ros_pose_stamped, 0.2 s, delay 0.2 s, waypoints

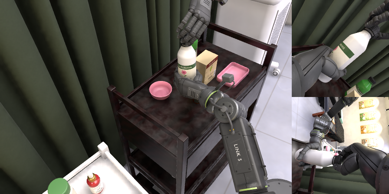R 566 1 1025, 40 52 -76, -64 75 17, 22, tips 17 25 103, 18 61 106, 2 58 106, -11 51 102, -23 53 92. L 563 -10 903, 54 -83 -9, -84 -54 -2, 16, tips 13 -24 102, 18 -60 105, 4 -45 102, -10 -58 102, -23 -60 91. Camera 296 541 1440, 42 -53 -73, -83 -55 -8
right_pose: {position: {x: 0.5656, y: 0.0009, z: 1.0246}, orientation: {x: -0.296, y: 0.889, z: 0.194, w: 0.289}}
right_gripper: {position: 0.0218}
right_thumb: {thumb_x: 0.0172, thumb_y: 0.0252, thumb_z: 0.1030}
right_index: {index_x: 0.0176, index_y: 0.0614, index_z: 0.1064}
right_middle: {middle_x: 0.0024, middle_y: 0.0578, middle_z: 0.1060}
right_ring: {ring_x: -0.0108, ring_y: 0.0510, ring_z: 0.1025}
right_little: {little_x: -0.0234, little_y: 0.0527, little_z: 0.0916}
left_pose: {position: {x: 0.5631, y: -0.0101, z: 0.9026}, orientation: {x: 0.647, y: -0.358, z: 0.594, w: 0.316}}
left_gripper: {position: 0.0161}
left_thumb: {thumb_x: 0.0129, thumb_y: -0.0238, thumb_z: 0.1019}
left_index: {index_x: 0.0176, index_y: -0.0604, index_z: 0.1052}
left_middle: {middle_x: 0.0038, middle_y: -0.0446, middle_z: 0.1024}
left_ring: {ring_x: -0.0103, ring_y: -0.0579, ring_z: 0.1022}
left_little: {little_x: -0.0225, little_y: -0.0596, little_z: 0.0906}

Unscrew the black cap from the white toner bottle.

right_pose: {position: {x: 0.5605, y: -0.0053, z: 1.0256}, orientation: {x: -0.343, y: 0.869, z: 0.217, w: 0.284}}
right_gripper: {position: 0.0068}
right_thumb: {thumb_x: 0.0122, thumb_y: 0.0632, thumb_z: 0.0820}
right_index: {index_x: 0.0167, index_y: 0.0272, index_z: 0.0911}
right_middle: {middle_x: 0.0034, middle_y: 0.0412, middle_z: 0.0979}
right_ring: {ring_x: -0.0108, ring_y: 0.0519, ring_z: 0.1025}
left_pose: {position: {x: 0.5640, y: -0.0111, z: 0.9021}, orientation: {x: 0.647, y: -0.360, z: 0.589, w: 0.325}}
left_gripper: {position: 0.0006}
left_thumb: {thumb_x: 0.0146, thumb_y: -0.0537, thumb_z: 0.0899}
left_index: {index_x: 0.0173, index_y: -0.0547, index_z: 0.1041}
left_middle: {middle_x: 0.0039, middle_y: -0.0324, middle_z: 0.0971}
left_little: {little_x: -0.0212, little_y: -0.0540, little_z: 0.0903}
